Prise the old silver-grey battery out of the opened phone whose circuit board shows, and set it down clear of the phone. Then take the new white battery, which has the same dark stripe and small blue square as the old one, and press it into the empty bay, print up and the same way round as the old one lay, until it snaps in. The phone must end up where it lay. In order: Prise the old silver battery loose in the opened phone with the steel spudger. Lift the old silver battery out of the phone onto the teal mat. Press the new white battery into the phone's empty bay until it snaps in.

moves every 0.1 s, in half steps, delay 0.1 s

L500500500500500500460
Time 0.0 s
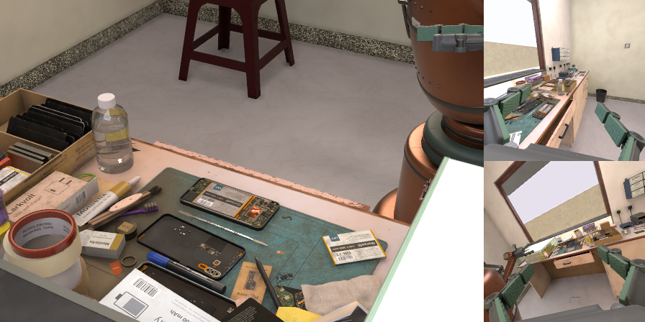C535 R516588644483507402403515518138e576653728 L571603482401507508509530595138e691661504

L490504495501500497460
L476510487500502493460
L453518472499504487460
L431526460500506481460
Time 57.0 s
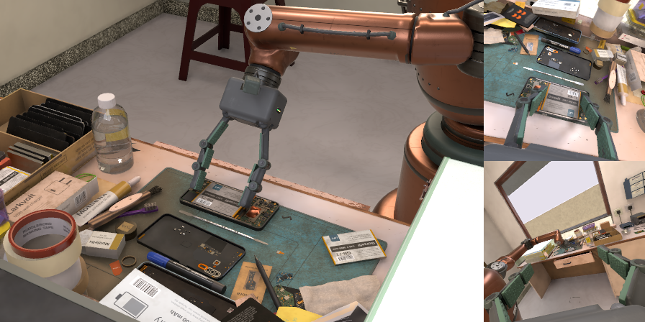C535 R516588644483507402403515518138e575653728 L490659456466574442412498548085e591594460

L504496502501500497500
L503486501501506497500
L500476500499514498500
L500470496501530497500
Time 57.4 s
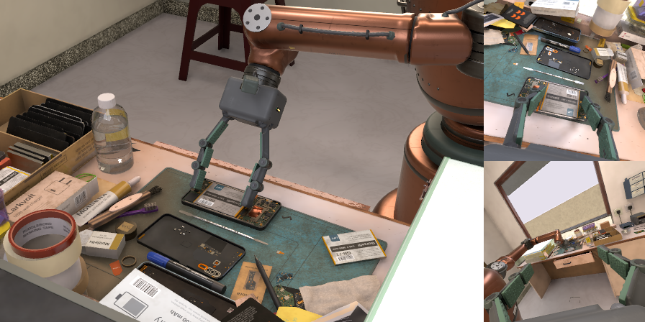C535 R516588644483507402403515518138e575653728 L490658456467574442413500550086e591593460

L500472493501544497500
L501476486501558495500
L499478482501564495460
L497482479503568493460
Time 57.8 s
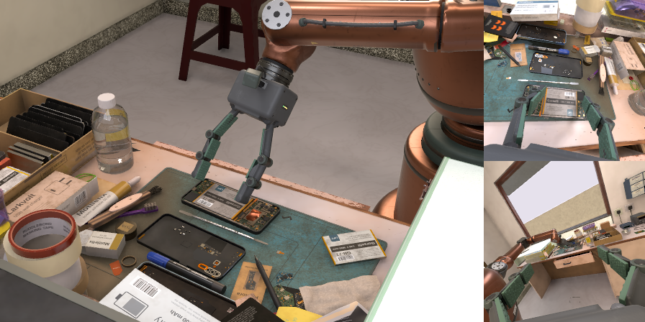C535 R516588644483507402403515517138e575653728 L490654455455576452428501570086e599586458

L497486476504568495460
L495490473502568496460
L494494471502566496460
L493494469501564497460
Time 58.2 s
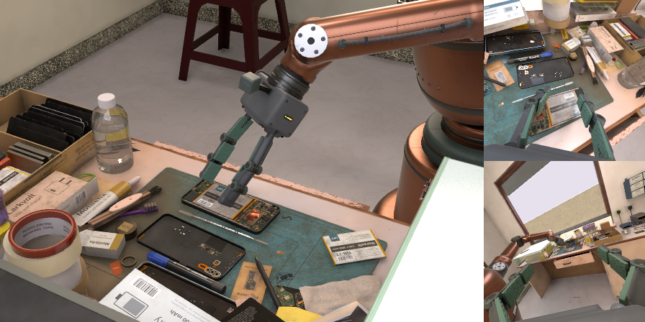C535 R516588644483507402403515518138e575653728 L489652451443578474461502592060e609577458

L493496469501562497460
L494496466501562497465
L493496469501562497500
L491500470501566497500
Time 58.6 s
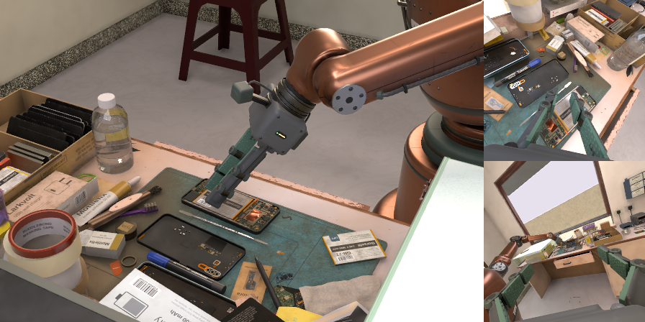C535 R516588644483507402403515518138e575653728 L489651446440580495495502600024e612575458

L491504473501568497500
L491508477501566497500
L493512485501558497500
L498516492501546497500
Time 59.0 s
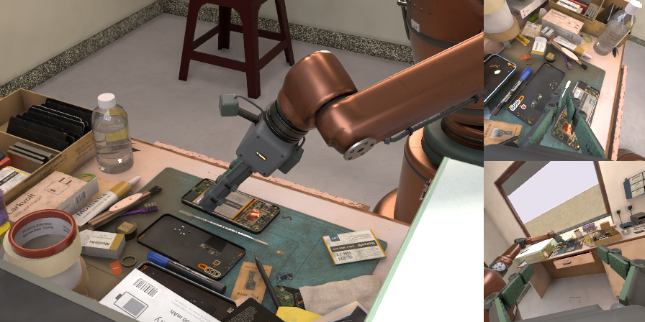C535 R516588644483507402403515518138e575653728 L487652441445581518532501595012e607584457

L499516498502532499500
L500514500500520500500
L500510500500510500500
hold
